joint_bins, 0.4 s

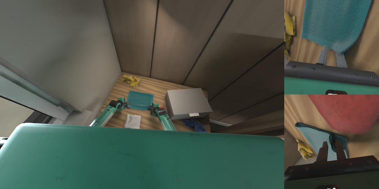R joints -3 3 -22 82 10 -36 106, 522 -61 834, 58 33 -74, -80 10 -58, 21. L joints 3 19 -26 81 22 -39 -77, 560 192 836, 55 -26 -79, -82 4 -58, 21. Torso joints 926. Base. Head 3 58. Camera 123 4 1703, 53 3 -85, 5 -100 0

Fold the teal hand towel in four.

118 134 128 152 126 115 132 48 118 135 133 152 125 116 134 49 128 128 128 128 128 128
